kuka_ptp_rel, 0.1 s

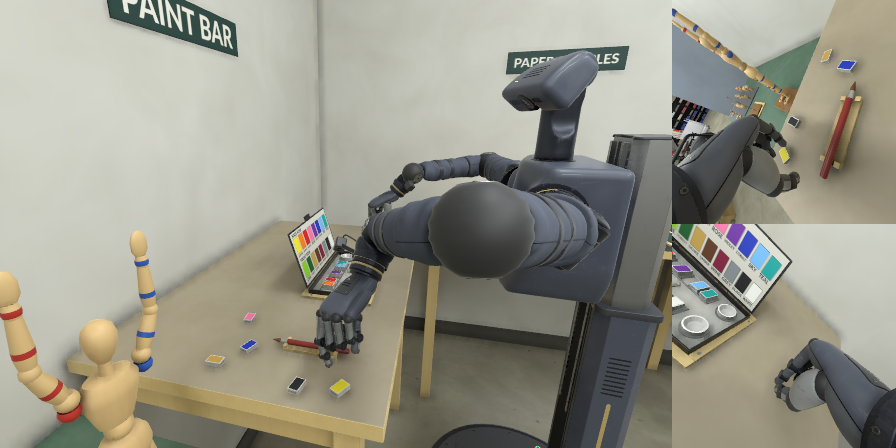R joints 104 80 -105 122 69 -52 35, 495 -313 67, 5 2 -100, 97 25 5, 0, tips 14 37 123, 19 48 125, 6 44 68, -10 41 61, -21 40 55. L joints 123 65 -133 134 64 -102 121, 397 369 46, -13 13 -98, -52 -86 -5, 27, tips 15 -17 124, 15 -76 126, 7 -43 74, -10 -40 66, -21 -39 60. Torso joints 617. Camera 226 866 433, 33 -90 -28, -94 -34 -1

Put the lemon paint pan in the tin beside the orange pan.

R: PTP_REL {A1 -0.11, A2 0.04, A3 -0.08, A4 -0.01, A5 -0.13, A6 0.16, A7 0.03}
L: PTP_REL {A1 -1.61, A2 3.10, A3 1.26, A4 -0.34, A5 -1.91, A6 -0.63, A7 -0.91}
L: GRIP(27.8)
SET_torso({t1 1.0})
